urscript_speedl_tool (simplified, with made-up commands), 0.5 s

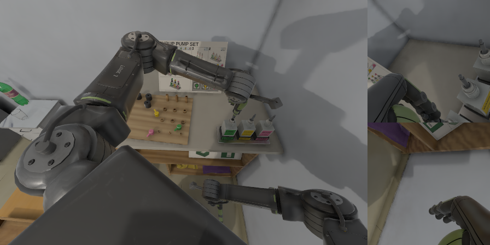R 193 732 52, 23 75 -62, 59 40 70, 96, tips 15 -12 123, 21 106 124, 4 106 125, -13 107 122, -28 104 102. L 221 430 376, 1 100 0, -53 1 -85, 0, tips 15 -38 125, 24 -51 126, 6 -55 126, -10 -40 62, -21 -39 56. Base. Head 37 53. Camera 1419, 0 80 60, 100 0 0

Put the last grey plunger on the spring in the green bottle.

right: speedl(in_tool([0.000, 0.000, 0.000, 0.00, 0.00, 0.00]), a=5)
right: rq_move(0)
right: set_thumb([0.000, 0.000, 0.000])
right: set_index([0.000, 0.000, 0.000])
right: set_middle([0.000, 0.000, 0.000])
right: set_ring([0.000, 0.000, 0.000])
right: set_little([0.000, 0.000, 0.000])
left: speedl(in_tool([0.004, 0.003, 0.021, 0.07, -0.02, 0.00]), a=5)
left: rq_move(255)
left: set_thumb([0.000, 0.000, 0.000])
left: set_index([0.000, 0.000, 0.000])
left: set_middle([0.000, 0.000, 0.000])
left: set_ring([0.000, 0.000, 0.000])
left: set_little([0.000, 0.000, 0.000])
set_base([0.000, 0.000, 0.000])
set_head([0.00, 0.00])
